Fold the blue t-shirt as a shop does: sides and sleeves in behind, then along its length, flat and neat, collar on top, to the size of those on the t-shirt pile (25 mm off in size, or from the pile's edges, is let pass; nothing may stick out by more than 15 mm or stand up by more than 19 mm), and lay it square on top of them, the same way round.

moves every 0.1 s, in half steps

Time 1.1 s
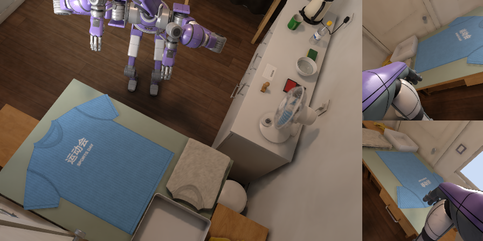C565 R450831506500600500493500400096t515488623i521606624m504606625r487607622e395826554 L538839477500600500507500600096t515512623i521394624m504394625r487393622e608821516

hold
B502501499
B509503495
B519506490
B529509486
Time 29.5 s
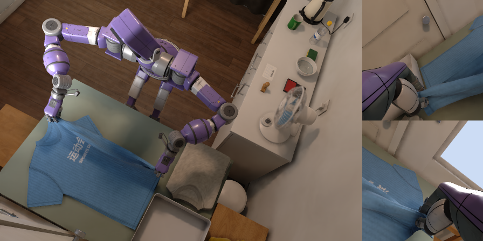C565 R402872406494599488458486410000t518541623i522555626m505555625r488548622e393821506 L537872343495599488542513590001t516458622i518442626m505442625r487449622e617820406

hold
hold
hold
hold
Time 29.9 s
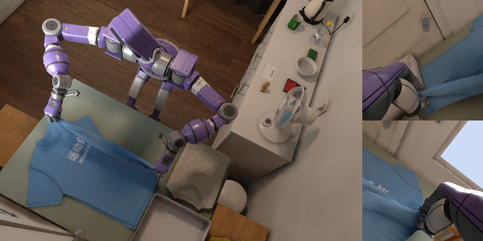C565 R402872405494599488458486410000t518541623i522555626m505555625r488548622e393821506 L537873343495599488542513590001t516458622i518442626m505442625r487449622e617820406

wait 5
R500498500 L501498498
R496492493 L496492493498500501500t503476489i502521492m500509496r500499500
R491482485498500499500 L491484485t501488496i502513495m500505498r500497500
R489476480498500501500 L489476479498500501500t499501501i502504499m499502500r500495500
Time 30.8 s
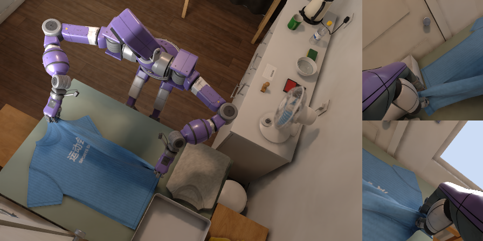C565 R401871404494599487458486410000t518541623i522555626m505555625r488548622e393820505 L536871341494599487542514590002t517459623i521442626m505442625r487448622e616820406

R486472476498500501500 L488470474498500501500t498504502i500502499m499501500
R484468473498500501500 L487466472498500501500t498504502m499502500
R483464471496500501500 L485464469496500501500t499501500r500500499
R481462468495500503500 L486464467496500501500t499500500r500500499
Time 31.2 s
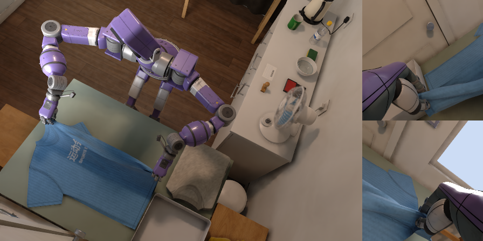C565 R398865399493599486458484410000t518541623i522555626m505555625r488548622e393819501 L534865336494599486542516590006t516464625i521443625m504443626r487444622e613819402

R480460466e499484473 L484460467495500503500t499498500i501502500
R480458466498500501500e501482473 L482458464t499498500e476484479
R480456466495500503500e501486473 L482458464496500501500i500501500m500501499r500501501e478480482
R478456463e501484471 L481454460495500503500t500497499i500502499r500500501
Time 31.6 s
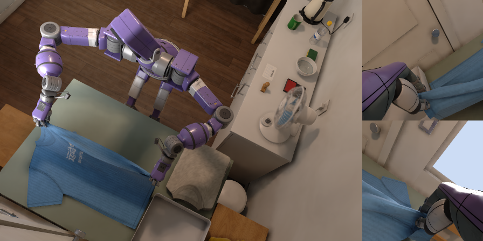C565 R394855391492598482459481411000t518541623i522555626m505555625r488548622e393816496 L530855328492598482541519589005t515464625i522444626m504444626r487444621e608816398

R480462466496500501500 L482462464495500503500t500494499i500504499m500504499r500502500
R480456464495500503500 L483456462t500493499i500506500m500505500r500506500
R482458466495500503500 L484458465496500501500
R481462468495500503500 L484460467496500501500t500498499i499507499m501506499r500505500
